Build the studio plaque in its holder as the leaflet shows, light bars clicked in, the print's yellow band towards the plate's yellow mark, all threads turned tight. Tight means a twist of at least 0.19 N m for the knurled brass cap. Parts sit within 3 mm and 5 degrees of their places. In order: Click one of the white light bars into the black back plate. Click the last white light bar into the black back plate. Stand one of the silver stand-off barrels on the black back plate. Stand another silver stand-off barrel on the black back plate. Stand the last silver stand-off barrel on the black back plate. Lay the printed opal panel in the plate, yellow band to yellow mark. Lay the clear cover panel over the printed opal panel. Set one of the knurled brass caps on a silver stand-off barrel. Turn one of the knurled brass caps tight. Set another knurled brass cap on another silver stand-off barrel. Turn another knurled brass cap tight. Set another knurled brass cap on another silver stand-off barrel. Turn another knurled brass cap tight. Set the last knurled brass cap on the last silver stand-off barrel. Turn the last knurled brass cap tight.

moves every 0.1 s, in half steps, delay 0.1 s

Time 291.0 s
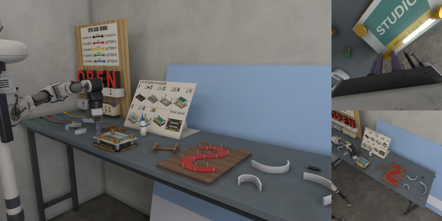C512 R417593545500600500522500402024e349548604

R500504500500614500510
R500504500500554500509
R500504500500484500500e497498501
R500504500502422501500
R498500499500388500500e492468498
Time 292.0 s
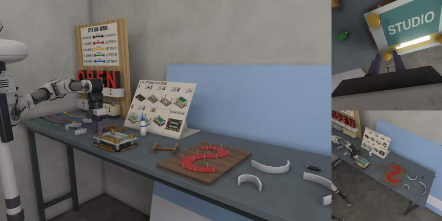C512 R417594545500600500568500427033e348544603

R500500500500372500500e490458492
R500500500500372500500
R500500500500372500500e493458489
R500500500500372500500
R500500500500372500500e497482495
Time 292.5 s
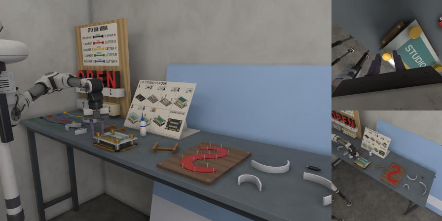C512 R417594544500600500592500539033e346534601

R500500500500372500500
R500500500500372500500e501508503
R500500500500372500500
R500500500501372498500e502508501
R500500500503370499500e499502502
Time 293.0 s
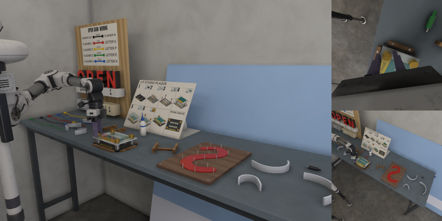C512 R417594545500600500505500600033e345531601

R500500500500372500500
R502500501500372500500e502502501
R500500500500372500500
R500500500500372500500e501510503
R500500500500372500500
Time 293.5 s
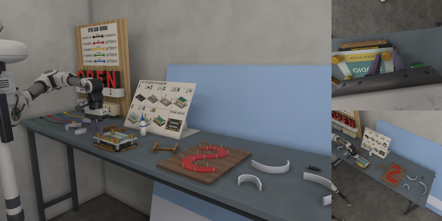C512 R417594545500600501412500547033e346531600

R500500500501372498500
R500500500501378498482
R500498500501410498500
R500500500500446500500
R500500500500476500500
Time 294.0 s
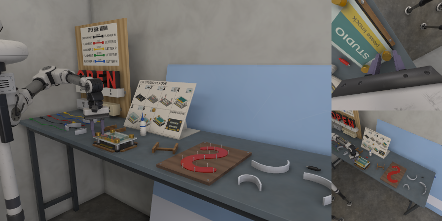C512 R417594545500600501410501455033e344526599

hold
hold
hold
hold
R500500500500550500500
R500500500500598500500e504534514
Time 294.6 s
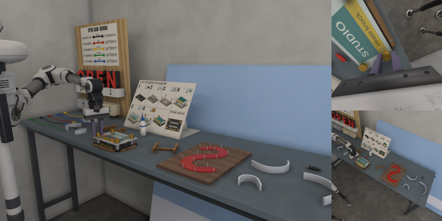C512 R417594545500600501413501451024e344525598

R500500500499624502500
R500500500499624502500e508542513
R500500500499624502500
R500500500499624502500e507540511
R500500500499626502500
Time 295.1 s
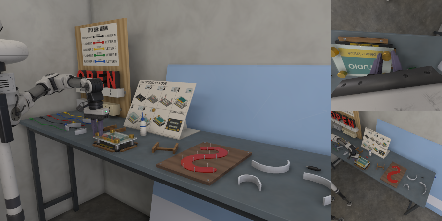C512 R417594545500600501410500543024e346535602

R500500500499626502500e508536507
R500500500500626500500
R500500500500624500500e507532504
R500500500500624500500
R500500500500624500500e508530502
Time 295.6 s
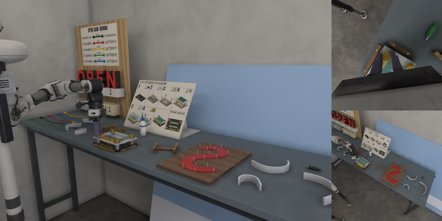C512 R417594545500600500508500600024e348545603

R500500500500626500500
R500500500500626500500e501494498
R500500500499626502500e498488499
R500500500500624500500
R500500500500624500500e503504499
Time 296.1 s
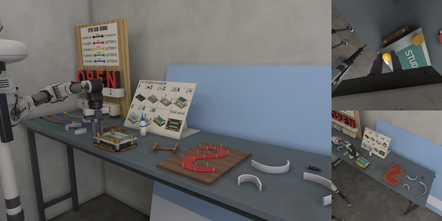C512 R417594545500600500587500549024e349548604

R500500500500626500500e499486497
R500500500500626500500
R500500500499626502500e506514500
R500500500499624502500e500494500
R500500500500624500500e498490499
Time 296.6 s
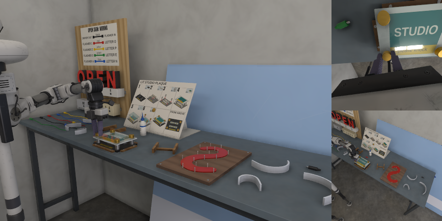C512 R417594545500600500577500436024e349550604

R500500500500624500500e502508501
R500500500500626500500e503500499
R500500500500626500500e498490499
R500500500500614500510
R500500500500554500509e500502500
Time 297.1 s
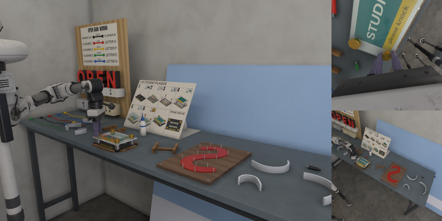C512 R417594545500600500490500401024e349549604

R500500500500484500500
R500500500500424500500
R500500500500390500500e492470498
R500500500500374500500
R498498499500372500500e491462495
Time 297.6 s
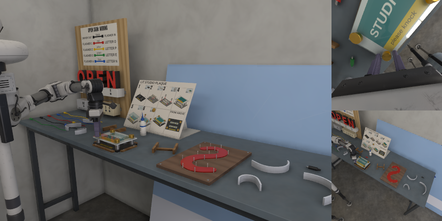C512 R417594545500600500519500402033e349546604

R500500500500372500500
R500500500502372501500e492458493
R500500500500370500500
R500500500501370498500e489454490
R500500500501372498500
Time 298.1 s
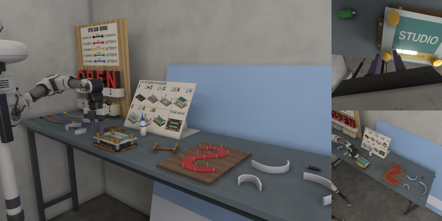C512 R417594545500600500597500475033e346537602

R500500500500372500500e496474492
R500500500500372500500e499492497
R500500500500372500500e501494498
R500500500500372500500e502504501
R500500500500372500500
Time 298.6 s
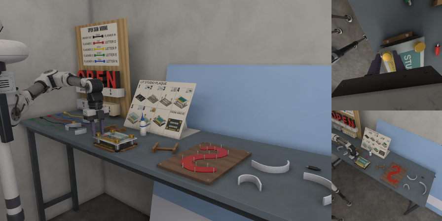C512 R417594545500600501565499576033e345531600

R500500500500372500500e499504502
R500498500500372500500
R500500500500372500500e501508503
R500500500500372500500e500502500
R500500500500372500500e502504501
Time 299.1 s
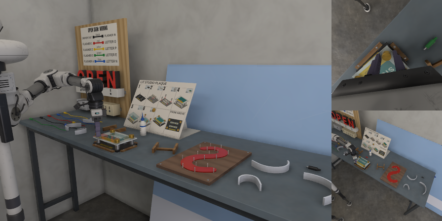C512 R417594545500600500460500592033e345530600

R500500500500372500500e500500500
R500500500500372500500e498496499
R500500500500372500500e499504502
R500500500500372500500
R500500500501378498482
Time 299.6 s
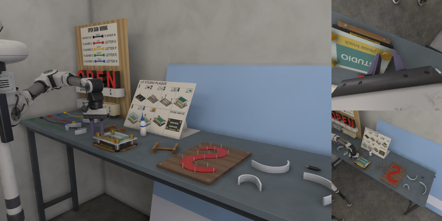C512 R417594545500600500400500504033e345531600

R500500500502408501500
R500500500500446500500
R500500500500478500500
hold
hold
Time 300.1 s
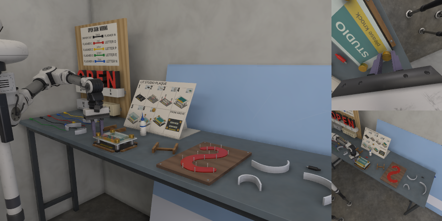C512 R417594545500600500414500449024e345526599

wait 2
R500500500500548500500
R500500500500598500500
R500500500500624500500e506544515
R500500500500624500500
R500500500500624500500e505538510
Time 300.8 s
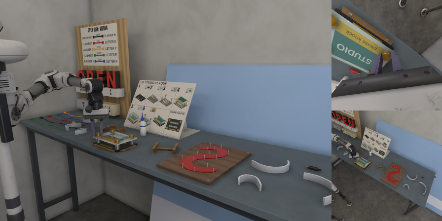C512 R417594544500600501400500500024e346533601

R500500500500626500500
R500500500499626502500e508534507
R500500500499626502500
R500500500500626500500
R500500500500626500500e507534504
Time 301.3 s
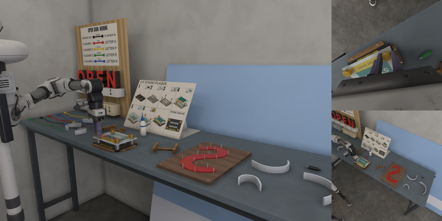C512 R417594545500600500454500589024e348542603

R500500500500624500500
R500500500500624500500e506526502
R500500500499626502500e504512501
R500500500499626502500e501490498
R500500500500624500500
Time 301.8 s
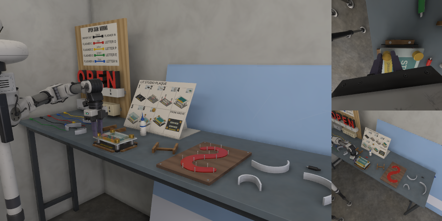C512 R417594545500600500558499581024e349549604

R500500500500624500500e504512499
R501500498499626502500e500492500
R501500498499626502500e497490501
R500500500499626502500
R498500499499626502500e500500500
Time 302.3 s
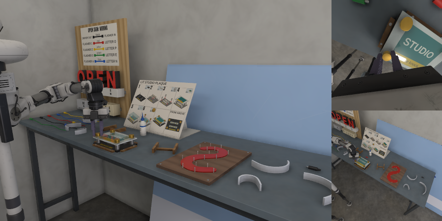C512 R417594545500600501599500486024e349548604

R498500499499626502500e498490499
R498500499500624500500e498496499
R500500500500624500500e502510501
R500500500499626502500e501490498
R500500500499626502500e500496500
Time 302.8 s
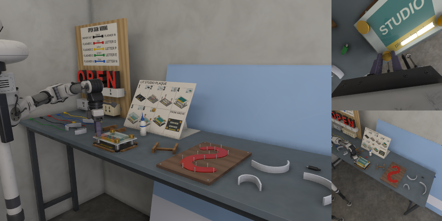C512 R417594545500600500533500406024e349550604

R500500500500614500510
R499500502500554500509
R499500502500484500500e498492499
R499500502500422500500
R498500499500390500500e492468498
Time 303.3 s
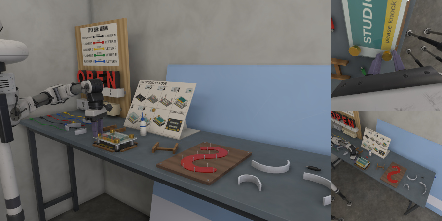C512 R417594545500600500471500404034e349550604

R499500497500374500500
R500498500500372500500e494462494
R500500500500372500500
R499500502500372500500e492458491
R500500500500372500500
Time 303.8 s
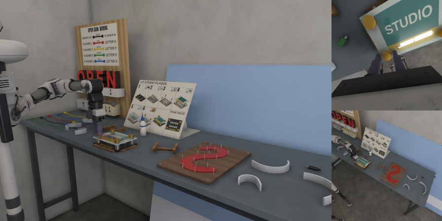C512 R417594545500600500568500427033e347542603

R500500500501370498500e493458489
R501500498501372498500
R500500500500372500500e494458487
R500500500500372500500e499486496
R500500500500372500500
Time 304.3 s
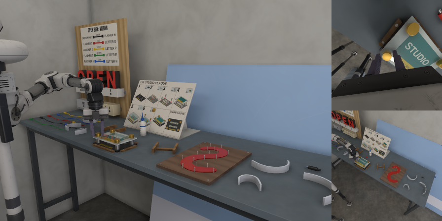C512 R417594544500600500596500529033e345532601

R500500500500372500500e501508503
R499500502500372500500
R500500500500372500500e500502500
R500498500500372500500e502502501
R501500498500372500500
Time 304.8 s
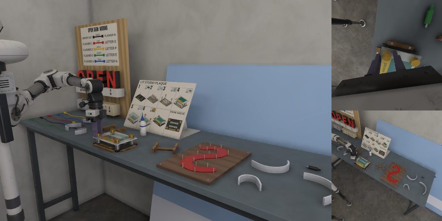C512 R417594545500600500515500599033e345531600

R500500500500372500500e502504501
R500500500500370500500
R500500500501370498500e501512503
R500500500502372501500
R500500500500372500500e501496498
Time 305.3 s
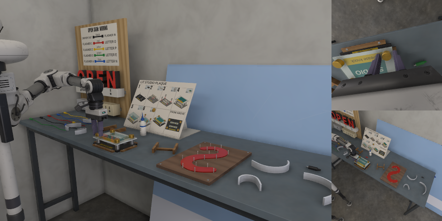C512 R417594545500600501417500556033e345531601

R501500503500372500500e500498500
R500500500501378498482
R500500500501410498500
R498500499500448500500
R500500500500478500500
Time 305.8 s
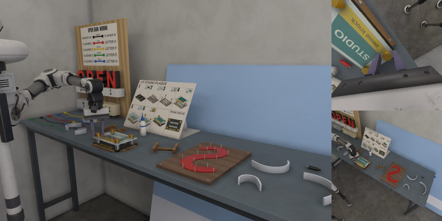C512 R417594545500600501407500463033e345529600

R500500500500492500500
hold
hold
hold
hold
R500500500500550500500
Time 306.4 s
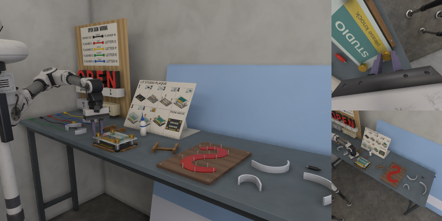C512 R417594545500600501414500449024e345528600

R500500500500598500500
R500500500500624500500e506544513
R500500500499624502500
R500500500499626502500e508538509
R500500500499626502500
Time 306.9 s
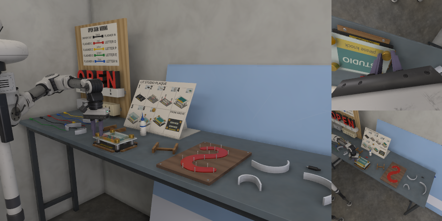C512 R417594545500600501405500533024e346536602

R500500500500626500500e509536505
R500500500500624500500
R500500500500624500500e508528502
R500500500499626502500
R500500500499626502500
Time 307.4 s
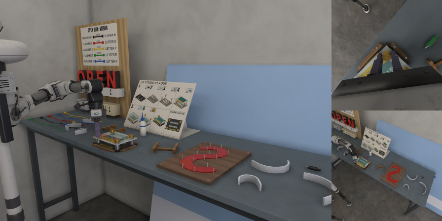C512 R417594545500600500486500599024e348546604

R500500500500626500500e506526502
R500500500500626500500e498492499
R500500500500626500500e496490501
R500500500500626500500
R500500500500626500500e500502500
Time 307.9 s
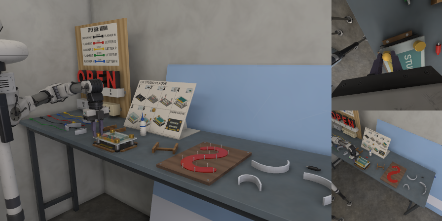C512 R417594545500600501582500558024e349549604

R500500500500624500500e496486499
R500500500499624502500
R500500500499626502500e504514501
R500500500499626502500e498488499
R500500500500626500500e498490499
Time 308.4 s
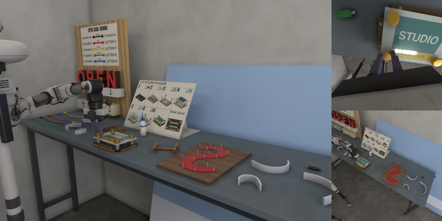C512 R417594545500600500589500454024e349550604

R500500500500626500500
R500500500500626500500e500500500
R500500500500624500500e499486497
R500500500500624500500e501496498
R500500500500614500510
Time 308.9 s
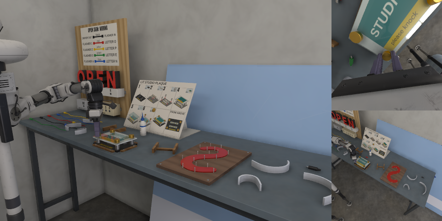C512 R417595545500600500500500400024e349549604

R500500500500556500509
R500500500500486500500
R500500500500424500500e496480499
R500500500500392500500e495466496
R499500502500378500500
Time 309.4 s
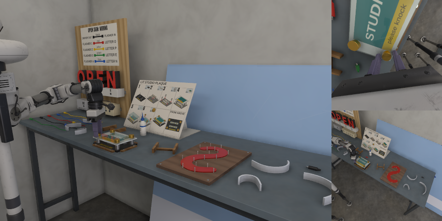C512 R417595545500600500495500400033e349550604

R500500500500374500500e490464497
R500500500500374500500
R500500500500374500500e494462494
R500500500500376500500
R500500500500376500500e490458492
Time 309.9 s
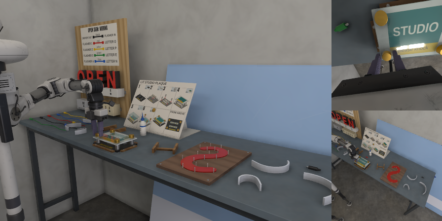C512 R417595545500600500586500450033e347541603

R500500500500376500500
R500498500500374500500
R500500500500374500500e493460489
R500500500502374501500e497482497
R500500500502376501500
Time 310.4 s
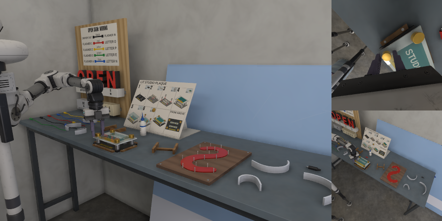C512 R417595545500600500584500554033e345532601

R501500498500376500500e499506504
R500500500501376498500e497502501
R500500500501374498500e497502501
R499500502500374500500e499504502
R500500500500374500500
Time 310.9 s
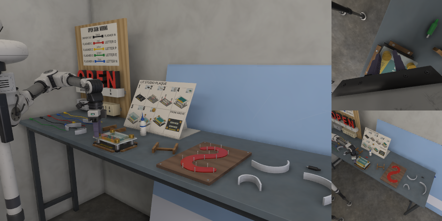C512 R417595545500600501491499600033e345531600

R500500500500376500500e501508503
R500500500500382500481
R500500500500412500500
R500500500500448500500
R501500498500478500500
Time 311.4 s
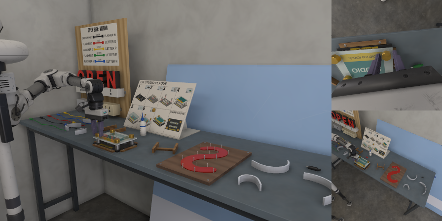C512 R417595545500600501415499552026e345530600

R500500500
hold
hold
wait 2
R500500500500548500500
R500500500500594500500
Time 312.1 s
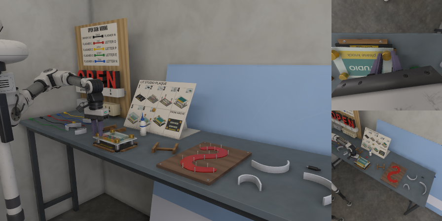C512 R417595545500600501413500549024e345529600

R500500500500620500500e507540511
R500500500500622500500
R500500500499622502500e508538509
R500500500499622502500
R500500500499622502500e506532506
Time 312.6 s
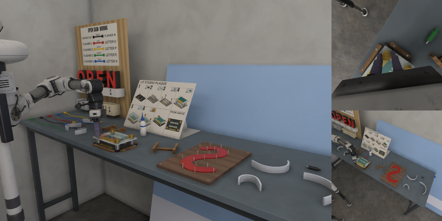C512 R417595545500600501498499600024e347539603

R500500500500622500500
R500500500500622500500e505528504
R500500500500622500500
R500500500499622502500
R499500502499622502500e506526502
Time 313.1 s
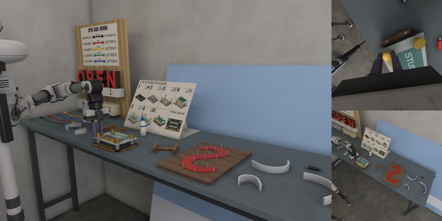C512 R417595544500600501586499550024e349547604

R500500500499622502500e496488501
R500500500499618502500e496486501
R499500502499602502500
R499500502499586502500e504516501
R500500500500578500500e502510501
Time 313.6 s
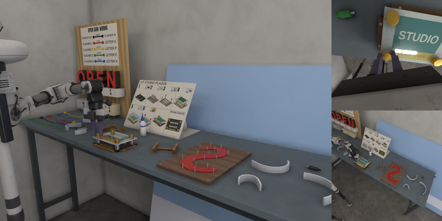C512 R417595545500600500590500457024e349550604

R500500500500578500500e496482499
R498500499500576500500e494478498
R498500499499572502500
R498500499500548500500
hold
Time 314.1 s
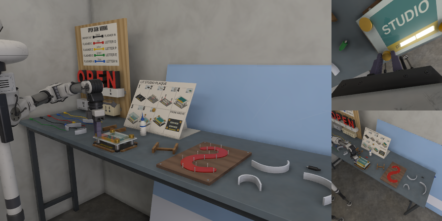C512 R417595545500600501552500414024e349549604

hold
hold
R500500500500502500511
hold
hold
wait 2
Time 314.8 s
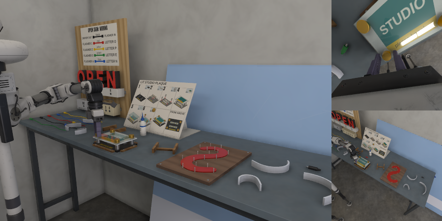C512 R417595545501600501544500410035e349550604

hold
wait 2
R500480500
R500458500500500500515e499468496
R500436500e492434491
R500424500e492424487
